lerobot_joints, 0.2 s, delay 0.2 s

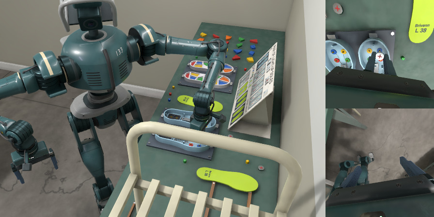R joints 82 93 -85 128 89 -89 36, 307 -383 972, -1 0 -100, -2 -100 0, 110. L joints 84 55 -96 107 83 -81 78, 440 249 911, 1 1 -100, 43 -90 0, 22. Torso joints 414. Base. Camera 1137 -343 1850, -66 39 -65, 53 85 -2
{"right_j1.pos": 82.4, "right_j2.pos": 93.1, "right_j3.pos": -84.6, "right_j4.pos": 128.3, "right_j5.pos": 89.5, "right_j6.pos": -88.6, "right_j7.pos": 36.2, "right_grip.pos": 100, "left_j1.pos": 84.4, "left_j2.pos": 54.8, "left_j3.pos": -96.0, "left_j4.pos": 106.9, "left_j5.pos": 83.3, "left_j6.pos": -81.0, "left_j7.pos": 78.0, "left_grip.pos": 20, "t1.pos": 414.4, "forward.pos": 0.0, "left.pos": 0.0, "turn_left.pos": 0.0}

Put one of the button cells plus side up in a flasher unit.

{"right_j1.pos": 82.4, "right_j2.pos": 93.2, "right_j3.pos": -84.5, "right_j4.pos": 128.3, "right_j5.pos": 89.5, "right_j6.pos": -88.5, "right_j7.pos": 36.2, "right_grip.pos": 100, "left_j1.pos": 85.0, "left_j2.pos": 54.2, "left_j3.pos": -97.8, "left_j4.pos": 125.3, "left_j5.pos": 80.6, "left_j6.pos": -82.3, "left_j7.pos": 97.1, "left_grip.pos": 15, "t1.pos": 414.3, "forward.pos": -0.2, "left.pos": 0.2, "turn_left.pos": 0.0}
